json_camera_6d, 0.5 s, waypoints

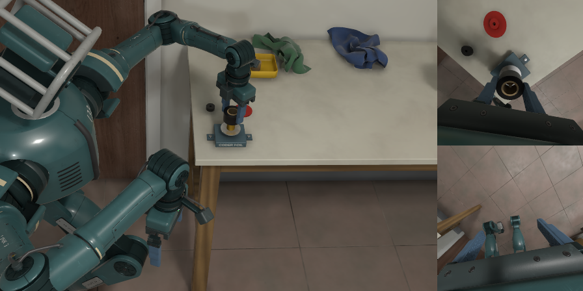R -107 190 1211, -8 70 71, -30 66 -69, 110. L 40 -91 1665, -8 70 71, 64 58 -50, 50. Base. Camera 1205, 8 -70 -71
{"right": {"position": [-0.107, 0.190, 1.211], "rotation": [0.950, 0.268, -0.163, -0.304, 0.658, -0.689], "gripper": 0.110}, "left": {"position": [0.040, -0.091, 1.665], "rotation": [0.764, -0.418, 0.492, 0.641, 0.580, -0.503], "gripper": 0.050}, "base": [0.000, 0.000, 0.000]}

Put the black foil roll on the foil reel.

{"right": {"position": [-0.107, 0.190, 1.211], "rotation": [0.950, 0.268, -0.163, -0.304, 0.658, -0.689], "gripper": 0.110}, "left": {"position": [0.039, -0.082, 1.675], "rotation": [0.764, -0.418, 0.491, 0.641, 0.580, -0.503], "gripper": 0.045}, "base": [0.000, 0.000, 0.000]}
